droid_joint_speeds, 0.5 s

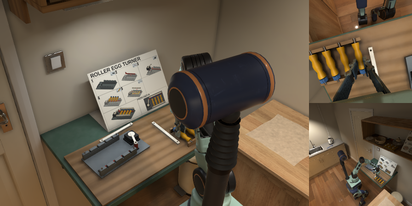R joints 15 27 -17 109 10 46 141, 434 -219 43, 0 0 -100, -4 100 0, 19. Torso joints 300. Camera -390 561 1030, 64 -49 -59, -60 -80 1

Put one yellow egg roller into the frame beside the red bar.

[-0.05, -0.16, -0.02, -0.06, -0.07, 0.21, -0.03, 0.92, 0.000]
